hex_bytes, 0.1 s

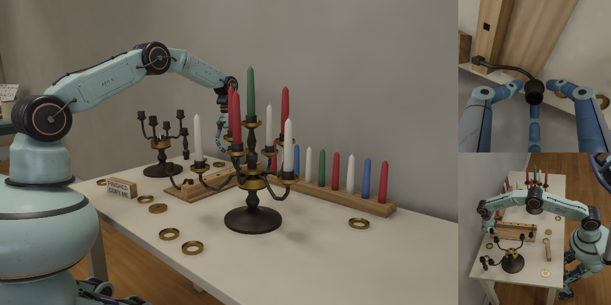R -3 362 1377, 6 100 -6, -61 8 79, 45, tips 0 -31 146, 26 15 146, -27 15 146. Base. Camera 1172, -1 26 96, 100 3 0

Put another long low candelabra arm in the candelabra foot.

800800800800800800B6A8008348007E47ED8038357E6801800800800
